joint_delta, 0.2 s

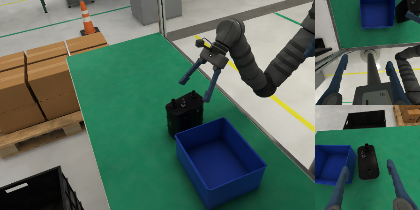R joints 29 7 17 123 134 149 106, 574 -350 1009, 67 6 -74, 8 -100 0, 124. L joints 165 -6 -144 94 -29 84 172, 416 -7 1232, 0 0 -100, -35 -94 0, 124. Camera 1021 268 1612, -32 -68 -66, -87 49 -9

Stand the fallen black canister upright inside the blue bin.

R500481508490502474499500
